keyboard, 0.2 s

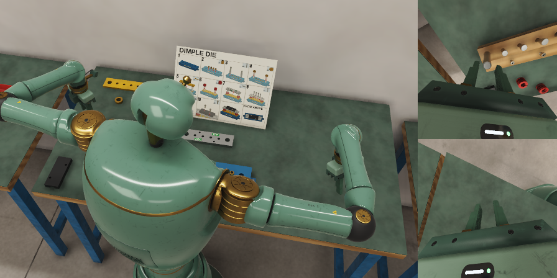R 453 1158 685, 16 94 -31, -89 0 -46, 27. L -489 1220 1087, 0 100 0, 70 0 -71, 36. Base. Camera 1352, 0 79 61, 100 0 0

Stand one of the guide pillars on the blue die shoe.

L> d1 f25
